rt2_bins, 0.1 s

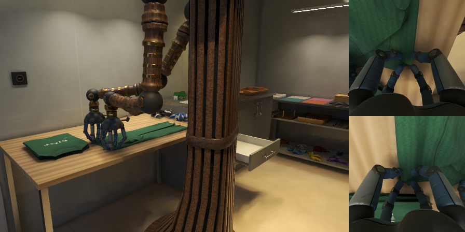R 651 11 825, 0 0 -100, -43 90 0, 39, tips 0 -29 179, 28 0 179, 0 29 179, -28 0 179. L 464 76 824, 0 0 -100, -91 -42 0, 38, tips 0 29 179, 29 0 179, 0 -29 179, -28 0 179. Base. Camera -429 1182 1319, 40 -89 -22, -91 -41 0

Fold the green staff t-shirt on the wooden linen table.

0 128 128 126 128 128 128 205 128 128 128 128 128 128 128 128 128 128 128 128 128 128 126 128 128 128 205 128 128 128 128 128 128 128 128 128 128 128 128 128 128 128
